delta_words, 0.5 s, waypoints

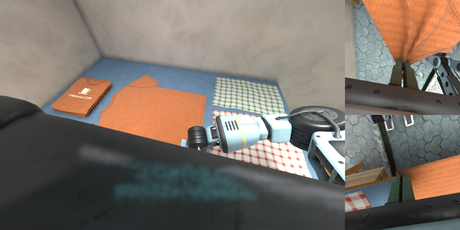R 89 602 176, -1 100 0, -96 -1 26, 4. L -385 604 185, -1 100 0, 97 1 -26, 6. Base. Head 14 54. Camera 1425, 0 81 58, 100 0 0

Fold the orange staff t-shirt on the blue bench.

R left 16 up 1 near 59 tipaway 0 close 3 L left 15 near 58 tipaway 0 open 1 B500500500 E500499
